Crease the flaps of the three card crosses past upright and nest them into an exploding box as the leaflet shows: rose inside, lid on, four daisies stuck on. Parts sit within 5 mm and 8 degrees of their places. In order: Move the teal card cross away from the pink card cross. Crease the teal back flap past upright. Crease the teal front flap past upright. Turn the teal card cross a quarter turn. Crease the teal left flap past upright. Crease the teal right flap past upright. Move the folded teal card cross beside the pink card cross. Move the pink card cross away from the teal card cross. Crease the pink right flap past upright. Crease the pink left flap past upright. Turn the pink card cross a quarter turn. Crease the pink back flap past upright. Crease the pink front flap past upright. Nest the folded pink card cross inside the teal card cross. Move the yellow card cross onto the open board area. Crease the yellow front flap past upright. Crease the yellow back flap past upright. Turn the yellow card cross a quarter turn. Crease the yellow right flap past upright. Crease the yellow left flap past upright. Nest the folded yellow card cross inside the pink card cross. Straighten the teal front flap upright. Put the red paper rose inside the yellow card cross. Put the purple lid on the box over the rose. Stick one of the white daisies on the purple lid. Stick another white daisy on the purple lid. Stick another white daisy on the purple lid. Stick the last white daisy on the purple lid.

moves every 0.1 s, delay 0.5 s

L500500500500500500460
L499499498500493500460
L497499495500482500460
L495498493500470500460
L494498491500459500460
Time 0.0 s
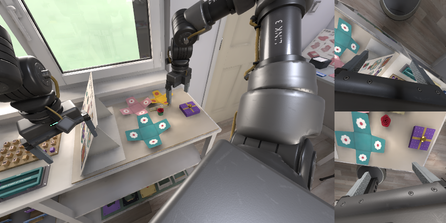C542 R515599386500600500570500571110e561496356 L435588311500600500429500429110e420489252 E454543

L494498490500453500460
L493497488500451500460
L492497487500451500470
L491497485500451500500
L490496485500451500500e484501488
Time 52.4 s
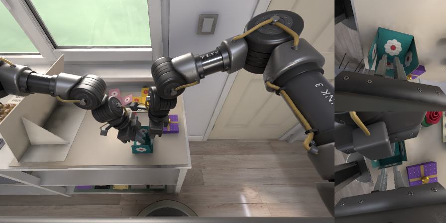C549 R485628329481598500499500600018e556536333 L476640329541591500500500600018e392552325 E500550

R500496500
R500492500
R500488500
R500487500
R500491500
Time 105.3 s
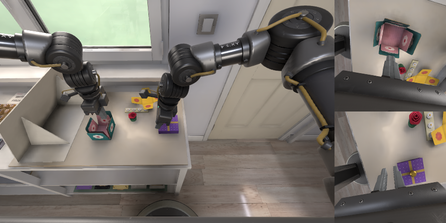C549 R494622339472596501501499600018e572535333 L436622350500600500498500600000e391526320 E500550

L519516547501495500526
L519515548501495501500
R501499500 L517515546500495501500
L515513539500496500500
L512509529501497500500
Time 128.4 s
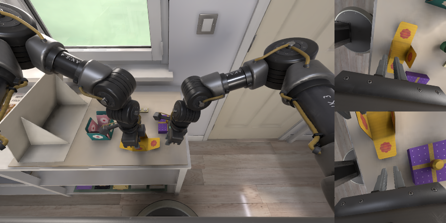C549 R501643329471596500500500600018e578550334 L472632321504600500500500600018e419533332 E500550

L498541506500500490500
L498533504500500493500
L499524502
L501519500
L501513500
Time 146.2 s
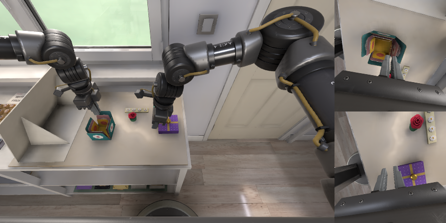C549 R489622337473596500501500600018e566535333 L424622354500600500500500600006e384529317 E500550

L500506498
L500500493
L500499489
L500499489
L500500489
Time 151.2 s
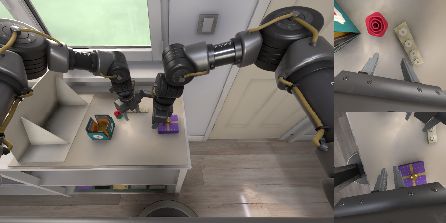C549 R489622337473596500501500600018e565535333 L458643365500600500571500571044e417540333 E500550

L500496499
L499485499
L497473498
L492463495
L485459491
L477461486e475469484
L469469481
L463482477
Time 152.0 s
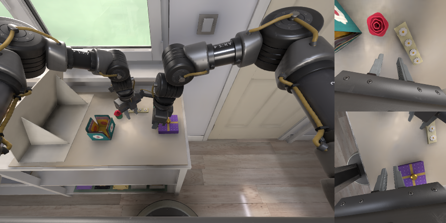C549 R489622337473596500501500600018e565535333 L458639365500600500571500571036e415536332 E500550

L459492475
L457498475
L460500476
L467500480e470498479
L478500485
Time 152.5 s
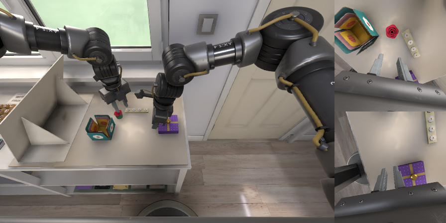C549 R489622337473596500501500600018e565535333 L448621360500600500571500571036e404524326 E500550

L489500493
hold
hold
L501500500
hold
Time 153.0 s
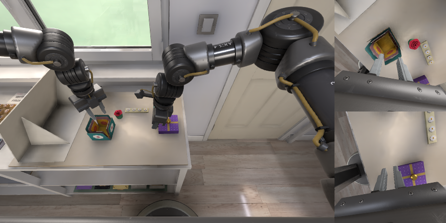C549 R489622337473596500501500600018e566535333 L428619348500600500571500571036e384522314 E500550

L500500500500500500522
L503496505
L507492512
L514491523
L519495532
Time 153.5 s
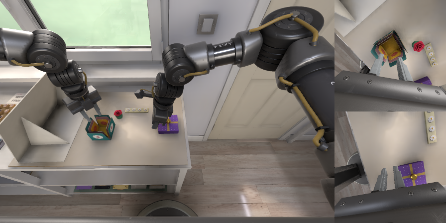C549 R489622337473596500501500600018e565535333 L425619346500600500571500571036e381522312 E500550

L521504535
L520513535
L517523530
L513531523501500500500
L508531514e512528513
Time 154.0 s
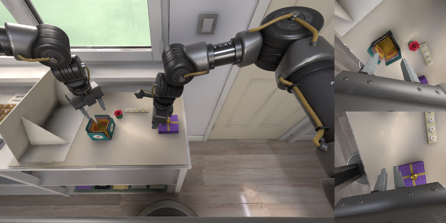C549 R489622337473596500501500600018e566535333 L428617351500600500571500571058e386521315 E500550

L505526509
L502516505
L501506502
hold
hold
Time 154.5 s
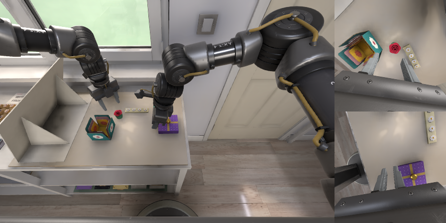C549 R489622337473596500501500600018e565535333 L437625367500600499571500571058e400528325 E500550

L500511499
L500522499
L500524500
L500520500
L500512499
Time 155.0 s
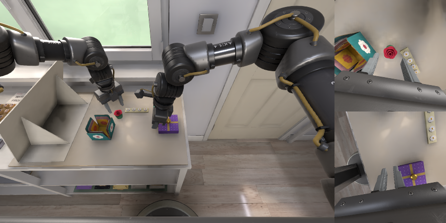C549 R489622337473596500501500600018e565535333 L439632370500600500571500571058e403535328 E500550

hold
L500499500
hold
L500500500500500500478
hold
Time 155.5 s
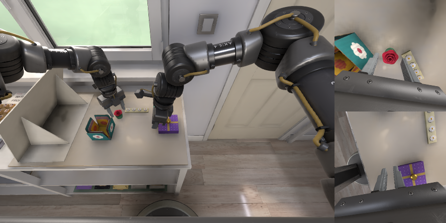C549 R489622337473596500501500600018e566535333 L439642369500600500571500571058e404542329 E500550

L500500500
hold
hold
hold
hold
hold
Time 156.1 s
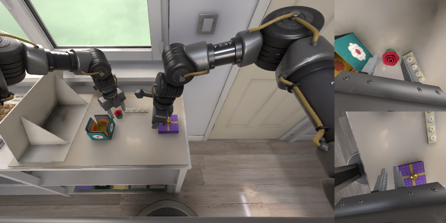C549 R489622337473596500501500600018e565535333 L439642369500600500571500571057e403542329 E500550

L500497500
L500488499
L499476498
L497465494
L494458489e489469489
L492455486
L491455483
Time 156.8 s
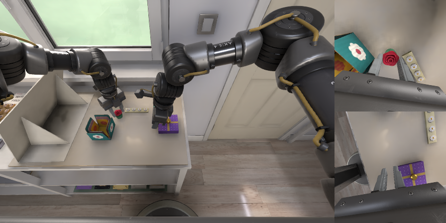C549 R489622337473596500501500600018e566535333 L439641369500600500571500571039e403541329 E500550

L487462476
L482472469
L479490464
L479505464
L484517473
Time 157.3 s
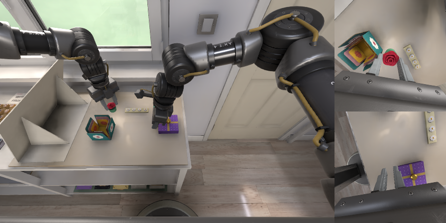C549 R489622337473596500501500600018e565535333 L436622365500600501571500571039e398529325 E500550

L491519485
L497513493e496505499
hold
L500500499
hold
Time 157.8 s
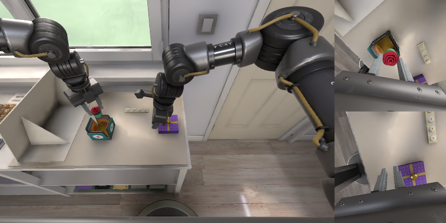C549 R489622337473596500501500600018e566535333 L426614348500600501571500571039e383523313 E500550

L500501500
L500508501500499500500
L500516501
L500525500500499500500
L500530499
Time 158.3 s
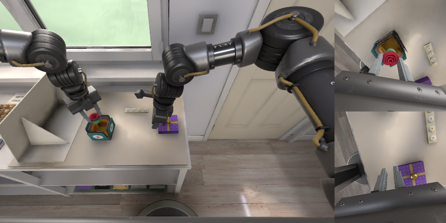C549 R489622337473596500501500600018e565535333 L424619346500600500571500571039e380525312 E500550

L500531499
L500530500
L500524500
L500517500e503508504
L500511500
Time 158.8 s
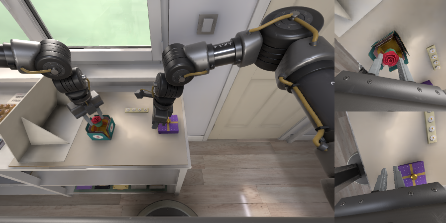C549 R489622337473596500501500600018e565535333 L424627346500600500570500572039e380529314 E500550

L500509500
hold
hold
hold
L501500499500500500505
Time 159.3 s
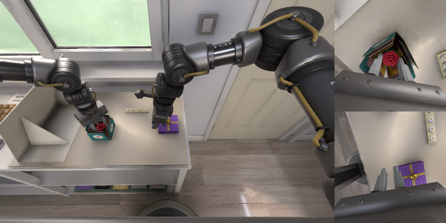C549 R489622337473596500501500600018e565535333 L425641346500600500570500572039e381539317 E500550

hold
L500500500
hold
L500494500
L500482499
L500471500
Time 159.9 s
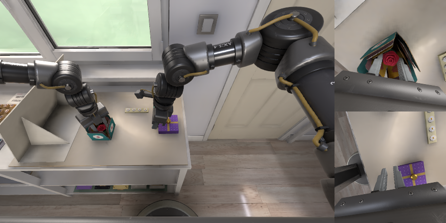C549 R489622337473596500501500600018e565535333 L425642346500600500570500572040e381540317 E500550

L500464500
L500461500
L500464500
L501474500e501481494
hold
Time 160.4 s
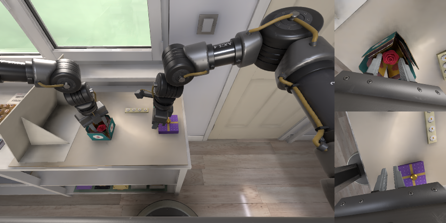C549 R489622337473596500501500600018e566535333 L424637345500600500570500572044e380536316 E500550

L500498500
hold
hold
R513500503 L513501502500499500500
R529500506e528497499 L528503503500498500500
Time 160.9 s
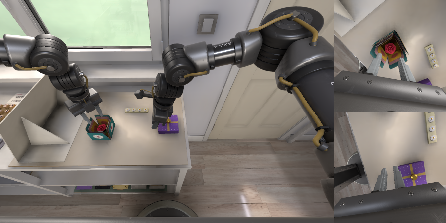C549 R489622337473596500501500600018e565535333 L424621346500600500570500572044e379527312 E500550

R544500510500501501500e541496497 L543505505500497500500
R552500512 L551506507500496500500
R554500513 L553507507500495500500
R553500513 L552508506500495500500
R552500512 L552508506500496500500
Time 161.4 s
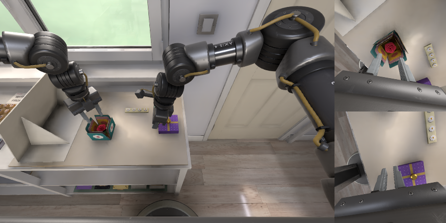C549 R491622337473596500501500600018e568535333 L426621346500600500569500572044e382526313 E500550

R551500511e542497485 L553507507500496500500e548505518
R543500510 L552506507500495500500e549505515
R532499508 L553507506501495500500e547506512
R517500504 L552507506501496499500
L551507507500496499500
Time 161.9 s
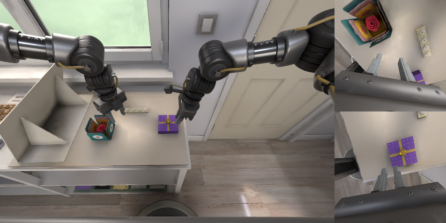C549 R516622343472596500501500600018e591534329 L451624349500600500564500577044e401529326 E500550

L550507507500495500500
L550507506500496500500
L542505505501497500500
L532504504501497500500
L516502502
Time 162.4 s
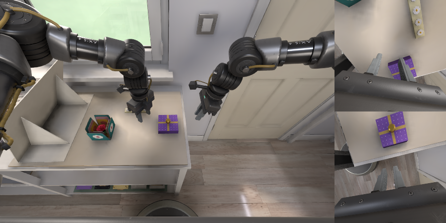C549 R536622348472596500501500600018e607534323 L482628352500600500557500583044e432533334 E500550

L505501500
hold
hold
L500508500
L500516500
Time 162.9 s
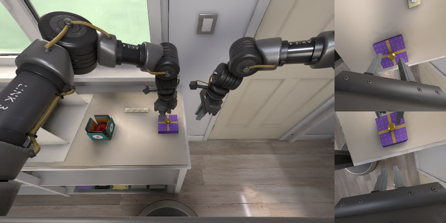C549 R535622348472596500501500600018e607533323 L502631355499600500551500586044e450538334 E500550

L500520500e503511501
L500518500
L500516500
L500514500
L500509500
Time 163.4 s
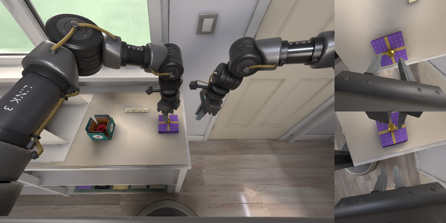C549 R535622348472596500501500600018e607533323 L504632355500600500551500586044e452539334 E500550

hold
hold
hold
L500499500500500499460
L500500500500500499460
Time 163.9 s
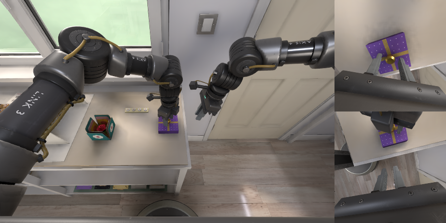C549 R535622348472596500501500600018e607533323 L504642355500600500551500586044e454546334 E500550

L500500500500500500460
L500500499500500500466
hold
hold
hold
hold
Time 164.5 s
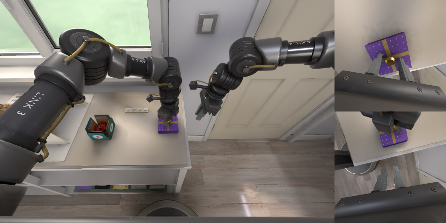C549 R535622348472596500501500600018e607533323 L504642355500600500551500586034e453546334 E500550

L497494500
L493483499501500501500
L480477496502500502500
L463479492502500503500
L451483490503500504500e458480500
L448485489503500504500e458478497
L447485489503500504500
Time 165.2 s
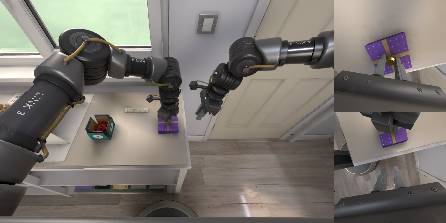C549 R535622348472596500501500600018e607533323 L504642355500600500551500586022e452545334 E500550

L448485489503500505500
L448484489504500505500
L448484489504500504500
L448484489503500504500
L448485490503500505500e463484485
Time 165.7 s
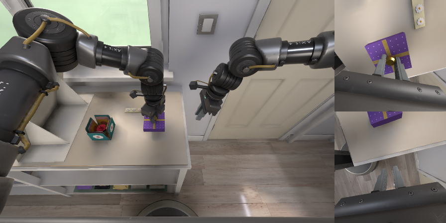C549 R536622348472596500501500600018e608534323 L485632351495600506551498586022e436535334 E500550

L449485490503500505500e463483482
L450485490504500504500e465479478
L453486490503500504500e470476477
L463488492502500503500
L476492495502500502500
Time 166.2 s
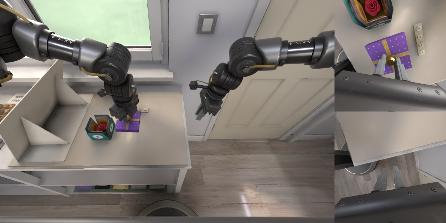C549 R536622348472596500501500600018e608533323 L454623345487598513551495586022e409524327 E500550

L489497498
L498499500500500501500
R501500500
hold
hold
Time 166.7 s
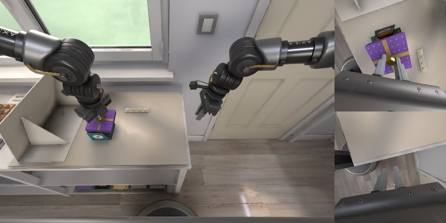C549 R536622348472596500501500600018e608534323 L432616341482597518552493585022e395516319 E500550

L500507500500499500500
L500514500
L500516500
L500513501
L496507504
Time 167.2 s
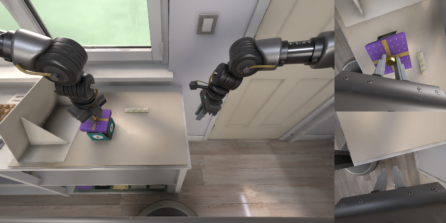C549 R536622348472596500501500600018e607534323 L429615341480596519552493585022e393516317 E500550

L491503508
L488500511500500499500
L487500512499500498500
L491502509495500495500
L495504504492500491500
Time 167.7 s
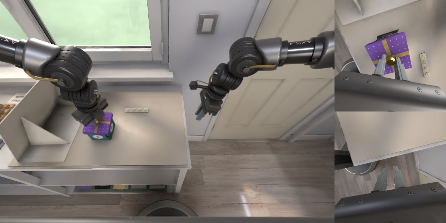C549 R536622347472596500501500600018e607534323 L429621341480596519551494586022e394520319 E500550

L497504502491500490500
L498505502491500490500
L500506500492500492500
L502507498494500494500e495505498
L503507497497500497500
